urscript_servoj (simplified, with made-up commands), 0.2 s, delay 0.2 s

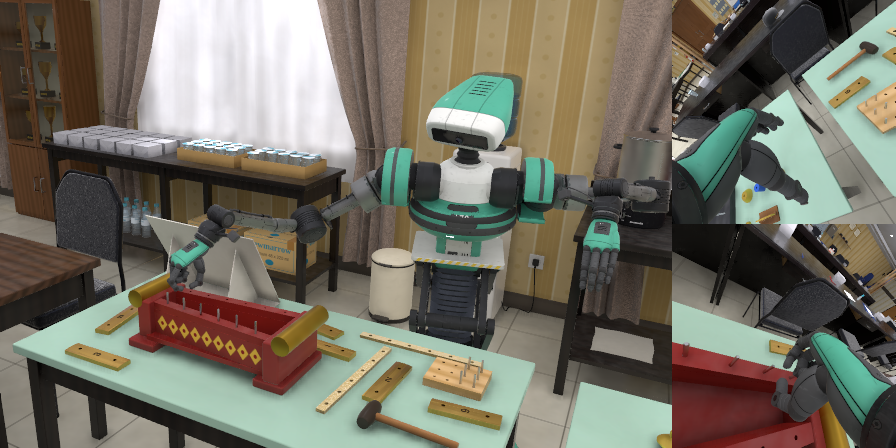R joints 23 54 24 70 36 -67 7, 480 -712 175, 6 -6 -100, 78 -62 8, 7, tips 18 31 106, 18 63 108, 7 44 72, -10 40 63, -21 39 57. L joints 59 92 -34 128 86 -68 25, 437 300 320, 0 0 -100, -97 24 0, 96, tips 15 12 123, 21 -106 124, 4 -106 125, -13 -107 122, -28 -104 102. Torso joints 230. Base. Camera 1902 -36 867, -94 -18 -30, -20 98 4
right: servoj([0.3934, 0.9422, 0.4198, 1.2267, 0.6197, -1.1750, 0.1152])
right: rq_move(236)
right: set_thumb([0.018, 0.031, 0.106])
right: set_index([0.018, 0.063, 0.108])
right: set_middle([0.007, 0.044, 0.072])
right: set_ring([-0.010, 0.040, 0.063])
right: set_little([-0.021, 0.039, 0.057])
left: servoj([1.0287, 1.6104, -0.5999, 2.2393, 1.5063, -1.1933, 0.4381])
left: rq_move(0)
left: set_thumb([0.015, 0.012, 0.123])
left: set_index([0.021, -0.106, 0.124])
left: set_middle([0.004, -0.106, 0.125])
left: set_ring([-0.013, -0.107, 0.122])
left: set_little([-0.028, -0.104, 0.102])
set_torso([0.230])
set_base([0.000, 0.000, 0.0000])

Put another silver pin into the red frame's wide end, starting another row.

right: servoj([0.2068, 0.8425, 0.4893, 1.5843, 0.6650, -1.2878, 0.1348])
right: set_middle([0.006, 0.044, 0.074])
right: set_ring([-0.010, 0.040, 0.065])
right: set_little([-0.021, 0.039, 0.059])
set_base([0.000, 0.000, -0.0002])
